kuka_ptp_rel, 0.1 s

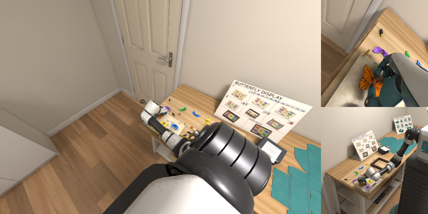R joints 9 15 81 -18 -84 82, 423 -435 28, 1 6 -100, 13 -99 -5, 18, tips 18 24 107, 17 70 108, 6 44 74, -10 41 65, -21 39 59. Torso joints 439. Base. Head -46 49. Camera 46 -60 739, 46 -47 -75, -72 -70 0

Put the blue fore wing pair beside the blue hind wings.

PTP_REL {A1 0.00, A2 0.11, A3 0.56, A4 0.13, A5 -0.52, A6 -0.19}
GRIP(15.0)
SET_thumb({thumb_x 1.0, thumb_y -2.9, thumb_z 1.0})
SET_index({index_x 0.0, index_y 1.9, index_z 1.0})
SET_middle({middle_x 0.0, middle_y 0.0, middle_z 1.5})
SET_ring({ring_x 0.0, ring_y 0.3, ring_z 1.1})
